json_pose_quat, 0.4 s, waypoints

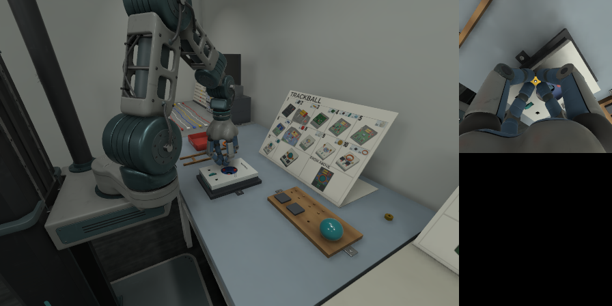R 381 47 862, 0 0 -100, 9 -100 0, 12, tips 0 -15 156, 16 0 157, 0 16 156, -16 0 156. Base. Camera 121 -572 1224, 37 81 -45, 90 -43 -2
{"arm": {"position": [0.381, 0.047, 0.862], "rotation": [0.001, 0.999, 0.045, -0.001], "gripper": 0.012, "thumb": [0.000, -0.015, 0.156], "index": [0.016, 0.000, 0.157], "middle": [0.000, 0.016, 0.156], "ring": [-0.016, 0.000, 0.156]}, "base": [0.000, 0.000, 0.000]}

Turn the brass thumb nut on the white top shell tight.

{"arm": {"position": [0.381, 0.046, 0.861], "rotation": [0.001, 1.000, 0.010, -0.001], "gripper": 0.000, "thumb": [0.000, -0.007, 0.152], "index": [0.001, 0.000, 0.149], "middle": [0.000, 0.002, 0.149], "ring": [-0.002, 0.000, 0.149]}}
